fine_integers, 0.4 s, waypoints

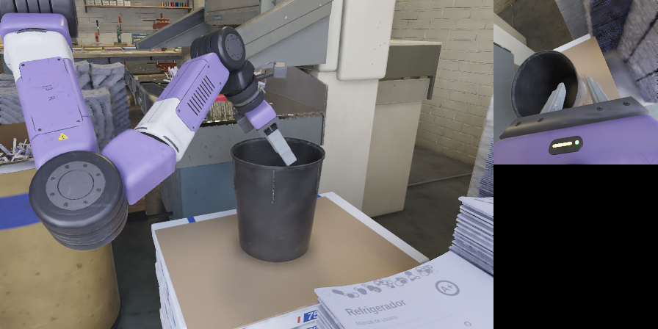R 697 -214 905, 58 -8 -81, -36 -92 -17, 50. Camera 162 -736 1158, 60 72 -36, 77 -64 0
69694,-21425,90530,-28775,6237,-9566,4985

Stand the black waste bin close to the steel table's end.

72849,-21875,86369,-28769,6367,-9582,4985
